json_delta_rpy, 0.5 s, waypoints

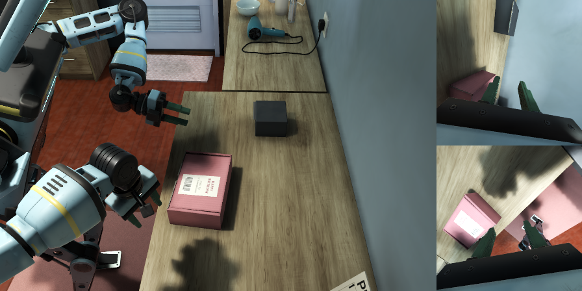R 422 -327 184, 14 14 -98, -70 -68 -20, 60. L 525 43 161, 93 -25 -25, 24 -7 97, 40. Base. Camera 565 -864 914, 5 71 -70, 99 -10 -3

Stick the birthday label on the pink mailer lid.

{"right": {"position": {"x": -6.6, "y": -16.8, "z": 5.2}, "rotation": {"roll": 0.5, "pitch": -0.3, "yaw": 1.0}}, "left": {"position": {"x": 0.1, "y": 0.1, "z": -0.1}}, "base": {"forward": 0.1, "left": -0.1, "turn_left": 0.0}}
